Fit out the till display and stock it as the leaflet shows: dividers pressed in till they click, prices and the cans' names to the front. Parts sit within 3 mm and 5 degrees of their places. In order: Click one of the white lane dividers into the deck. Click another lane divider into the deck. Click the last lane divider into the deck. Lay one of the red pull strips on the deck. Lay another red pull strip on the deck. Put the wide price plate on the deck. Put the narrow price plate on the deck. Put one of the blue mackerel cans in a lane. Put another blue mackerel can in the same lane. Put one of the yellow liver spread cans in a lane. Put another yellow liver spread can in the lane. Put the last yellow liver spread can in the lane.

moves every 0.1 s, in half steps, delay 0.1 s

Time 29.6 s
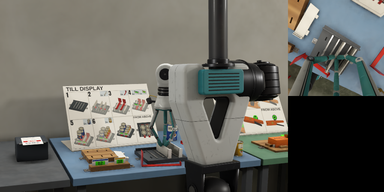C507 R522601653500600501593500537005t500490698i507505699m494505699e610541652

R411456495500506500500t500499500i502501500m496501500
R385486494500508500500t500499501i503501501m496501501
R370514493500508500500t500498501i503501501
R364526493500508500500i502500501m498500501
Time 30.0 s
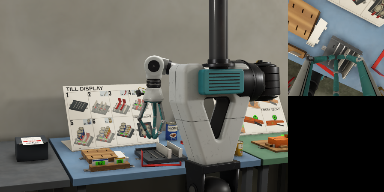C507 R508595653500600501594500533009t500489699i509506699m491506699e598537654

R366532494500508500500i502500500
R377536495500508500500m499500500
R401544495501506502500i501500500
R427550496501506502500
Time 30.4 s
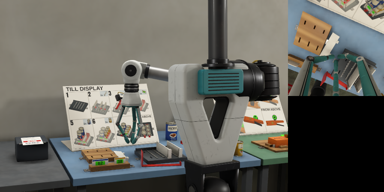C507 R487600652501600499596499529011t500488699i511506699m490506699e576539653

R456548496
R478542497
R493528498
R499514498
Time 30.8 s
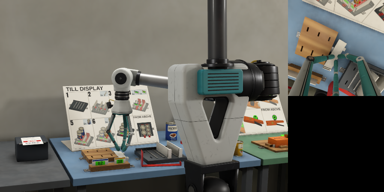C507 R479608652500600499596500527012t500488699i511506700m489506699e568542650

hold
hold
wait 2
R499502498
R501506497
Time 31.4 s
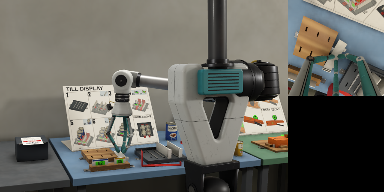C507 R479609652500600500596500527012t500488699i511506700m489506699e568543650

R501508497
R501506497
R499506498
hold
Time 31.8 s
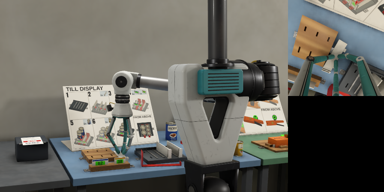C507 R479611652500600500596500527012t500488699i511506700m489506699e568544650

R499504496
R499504496
R499506496
R499498498t500499501
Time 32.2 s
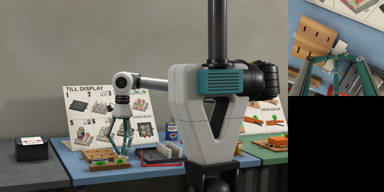C507 R479611652500600500596500527011t500489699i511506700m489506699e568544650

Rt500498501
hold
Rt500498501
hold
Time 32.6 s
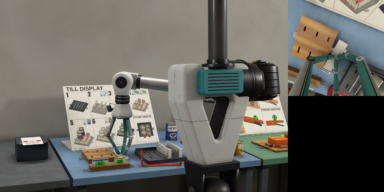C507 R479611652500600500596500527011t500488699i511506700m489506699e568544650

Rt500498501
hold
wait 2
R502500499t500498500
R506500500
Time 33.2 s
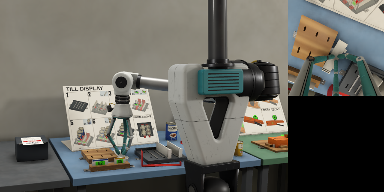C507 R479611652500600500596500527012t500488700i511506700m489506699e568544650

R510502503
R513502506
R513502508
R515502507
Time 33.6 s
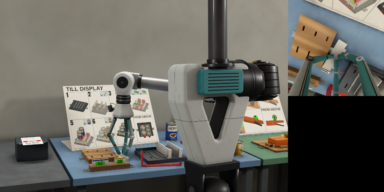C507 R481611652500600500596500527013t500486700i511506700m489506699e570544650

R515500507
R515500505t500501500
R512500504
hold
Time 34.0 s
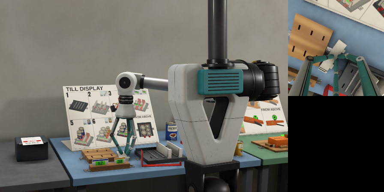C507 R483612654500600500596500527013t500486700i511506700m489506699e572544651

R504498499t500501500
R502498499
hold
hold
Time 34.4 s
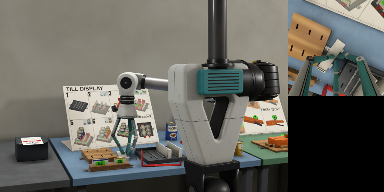C507 R484612655500600500596500527012t500488699i511506700m489506699e573544651

hold
R499498496
R497496492
R494496489
R493494486
R493496486
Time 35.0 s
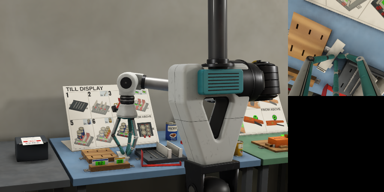C507 R484612654500600500596500527012t500488699i511506700m489506699e573544651

R492496484
R492496484
R492496484
R492498484
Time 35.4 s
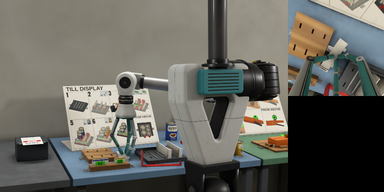C507 R483611652500600500596500527012t500488699i511506700m489506699e572544651

R492498484
R492498484
R493500486
R494500489
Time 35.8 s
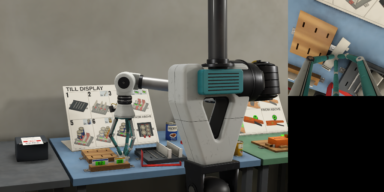C507 R482611650500600500596500527012t500488699i511506700m489506699e571545651

R495502493
R496502495
R499504496
R499504496
